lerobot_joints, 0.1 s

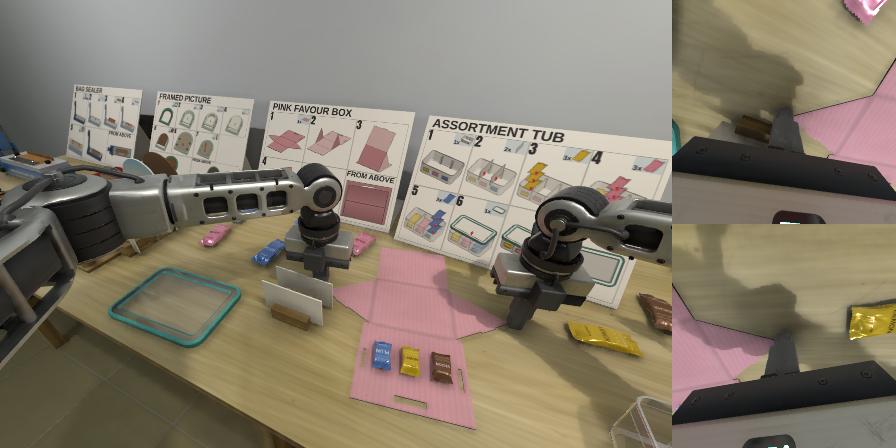R joints 94 43 -103 92 -88 80 -130, 484 -217 12, 0 -1 -100, -3 -100 1, 0. L joints 86 30 -92 86 87 -86 55, 494 123 12, 0 0 -100, -3 -100 0, 0. Torso joints 288. Base. Camera 127 18 401, 82 17 -54, 21 -98 0
{"right_j1.pos": 94.1, "right_j2.pos": 43.1, "right_j3.pos": -103.5, "right_j4.pos": 91.8, "right_j5.pos": -87.8, "right_j6.pos": 79.9, "right_j7.pos": -130.2, "right_grip.pos": 0, "left_j1.pos": 86.3, "left_j2.pos": 29.5, "left_j3.pos": -92.3, "left_j4.pos": 85.8, "left_j5.pos": 86.9, "left_j6.pos": -85.6, "left_j7.pos": 54.9, "left_grip.pos": 0, "t1.pos": 287.7, "forward.pos": 0.0, "left.pos": 0.0, "turn_left.pos": 0.0}

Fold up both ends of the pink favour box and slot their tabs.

{"right_j1.pos": 94.9, "right_j2.pos": 42.8, "right_j3.pos": -104.4, "right_j4.pos": 92.0, "right_j5.pos": -87.0, "right_j6.pos": 79.1, "right_j7.pos": -130.0, "right_grip.pos": 0, "left_j1.pos": 86.4, "left_j2.pos": 29.4, "left_j3.pos": -92.1, "left_j4.pos": 85.9, "left_j5.pos": 87.1, "left_j6.pos": -85.7, "left_j7.pos": 55.0, "left_grip.pos": 0, "t1.pos": 289.2, "forward.pos": 0.0, "left.pos": 0.1, "turn_left.pos": 0.0}
